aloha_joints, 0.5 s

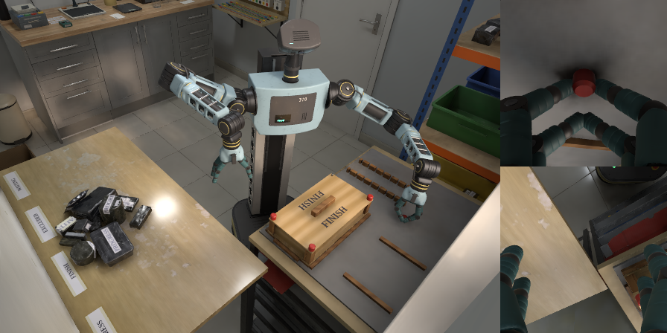R joints -4 121 13 126 -60 78 127, 364 -304 1006, 0 0 -100, 0 100 0, 112, tips 19 -66 131, 19 66 131, -19 66 131, -19 -66 131. L joints 48 58 -47 83 -101 75 60, 558 347 833, 24 -24 -94, 71 71 0, 15, tips 19 16 129, 19 -15 129, -19 -5 126, -19 5 126. Torso joints 642. Base. Camera 1281 -470 1850, -73 19 -65, 22 97 3
[0.837, 1.019, -0.818, 1.449, -1.770, 1.313, 1.044, 0.13, 0.019, 0.016, 0.129, 0.019, -0.015, 0.129, -0.019, -0.005, 0.126, -0.019, 0.005, 0.126, -0.066, 2.120, 0.220, 2.197, -1.041, 1.362, 2.220, 1.00, 0.019, -0.066, 0.131, 0.019, 0.066, 0.131, -0.019, 0.066, 0.131, -0.019, -0.066, 0.131, 0.642, 0.000, 0.000, 0.000]

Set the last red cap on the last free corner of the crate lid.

[0.916, 1.049, -0.787, 1.511, -1.731, 1.432, 1.067, 0.00, 0.019, -0.011, 0.116, 0.019, 0.023, 0.104, -0.019, 0.024, 0.106, -0.019, -0.023, 0.106, -0.064, 2.120, 0.219, 2.198, -1.041, 1.362, 2.220, 1.00, 0.019, -0.066, 0.131, 0.019, 0.066, 0.131, -0.019, 0.066, 0.131, -0.019, -0.066, 0.131, 0.642, 0.000, 0.000, 0.000]
